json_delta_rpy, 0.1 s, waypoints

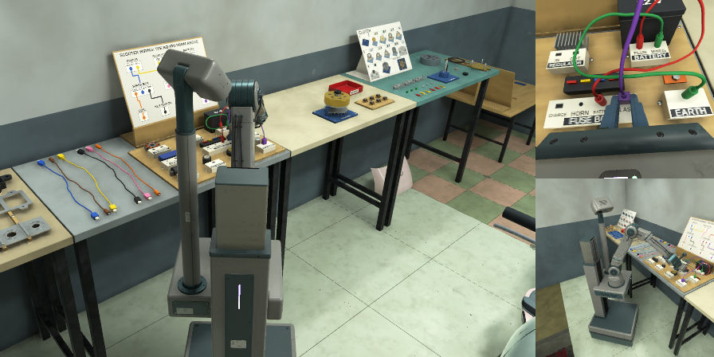R 641 72 901, 53 46 -72, 66 -75 1, 17. Base. Camera -1247 -34 1808, 86 -2 -50, 0 -100 4

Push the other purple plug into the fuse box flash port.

{"arm": {"position": {"x": 0.0, "y": -0.1, "z": -0.1}, "rotation": {"roll": 0.7, "pitch": -0.1, "yaw": 0.4}, "grip": 0.00}, "base": {"forward": 0.3, "left": 0.0, "turn_left": 0.0}}
